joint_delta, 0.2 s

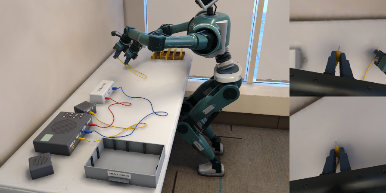R joints 73 12 -83 77 -141 87 84, 605 -56 780, 53 -21 -83, -34 -94 2, 11. L joints 101 43 -99 96 -104 59 39, 602 165 909, 55 -19 -81, -32 -95 0, 10. Torso joints 268. Base. Camera 18 1840 1525, 21 -86 -46, -98 -21 -4

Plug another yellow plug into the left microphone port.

R538503523518530542484489 L545493521483552546473490 B500500500
